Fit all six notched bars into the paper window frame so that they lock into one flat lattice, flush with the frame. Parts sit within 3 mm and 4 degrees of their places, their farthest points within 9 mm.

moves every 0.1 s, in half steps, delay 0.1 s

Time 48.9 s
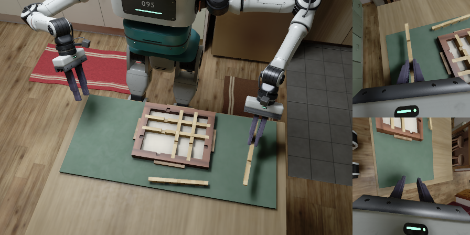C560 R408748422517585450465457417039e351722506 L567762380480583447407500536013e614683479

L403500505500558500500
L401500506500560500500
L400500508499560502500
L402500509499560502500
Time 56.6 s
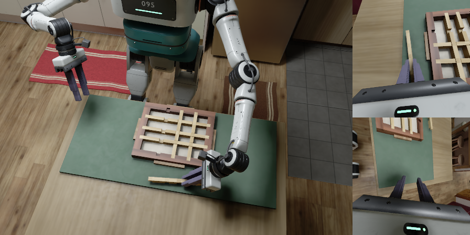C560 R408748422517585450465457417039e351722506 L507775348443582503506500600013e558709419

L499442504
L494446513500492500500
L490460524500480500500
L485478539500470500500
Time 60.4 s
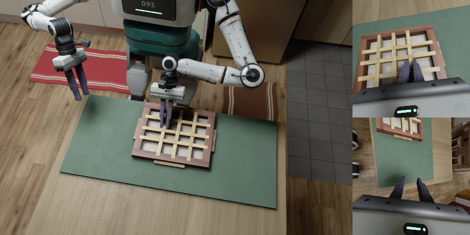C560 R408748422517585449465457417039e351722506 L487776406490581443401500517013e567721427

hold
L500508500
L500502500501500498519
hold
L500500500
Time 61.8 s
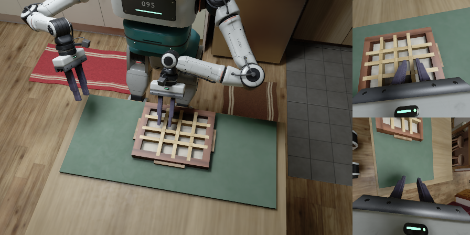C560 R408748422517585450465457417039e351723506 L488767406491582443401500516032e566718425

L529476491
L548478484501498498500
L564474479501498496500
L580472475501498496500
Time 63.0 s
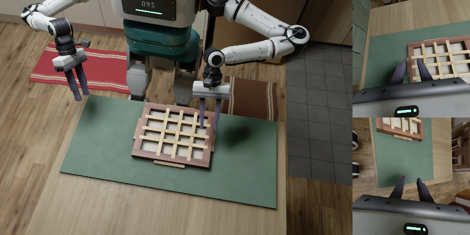C560 R408748422517585450465457417039e351723506 L533754391499584445401506512040e606696454

L524500491
L510500497
hold
L500500500
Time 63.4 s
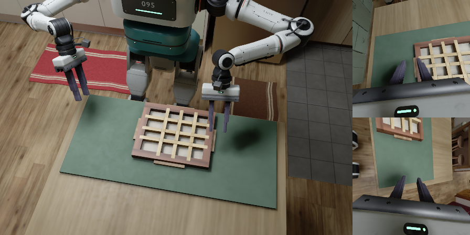C560 R408748422517585450465457417039e351723506 L538754390500584446401507511040e607695457

hold
hold
hold
hold
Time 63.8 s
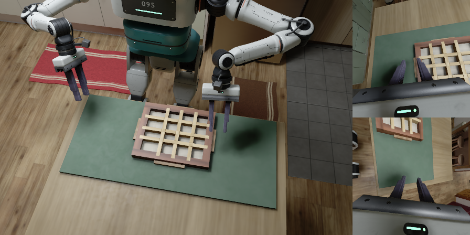C560 R408748422517585450465457417039e351723506 L538754390500584446401507511040e607695457

hold
hold
hold
hold
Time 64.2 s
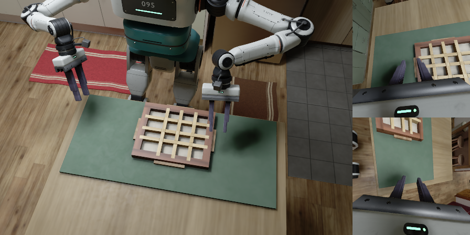C560 R408748422517585450465457417039e351723506 L538754390500584446401507511040e607695457

done
